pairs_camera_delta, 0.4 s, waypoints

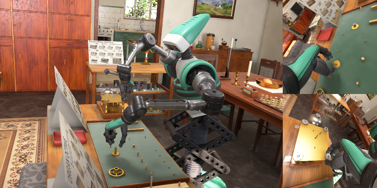R -105 25 1627, -7 96 27, 17 -26 95, 19, tips 15 28 125, 24 62 126, 5 61 126, -10 43 56, -22 41 51. L -108 209 1178, -7 96 28, 88 19 -43, 30, tips 15 -24 124, 24 -69 125, 6 -69 125, -10 -40 66, -22 -39 60. Base. Camera 595, 8 -96 -27

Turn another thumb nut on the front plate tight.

R: position x=+0 y=+0 z=+0 rotation rx=+1.4 ry=-12.4 rz=-3.7 grip=+11 thumb thumb_x=+0 thumb_y=-6 thumb_z=+0 index index_x=+0 index_y=+8 index_z=-1 middle middle_x=+0 middle_y=+8 middle_z=+0 ring ring_x=+0 ring_y=-1 ring_z=+1 little little_x=+1 little_y=-1 little_z=+1 | L: position x=+0 y=+0 z=+0 grip=+1 thumb thumb_x=+0 thumb_y=+0 thumb_z=+0 index index_x=-1 index_y=+0 index_z=+0 middle middle_x=+0 middle_y=+1 middle_z=+0 ring ring_x=+0 ring_y=+0 ring_z=+0 little little_x=+0 little_y=+0 little_z=+0 | base forward=+0 left=+0 turn_left=+0.0
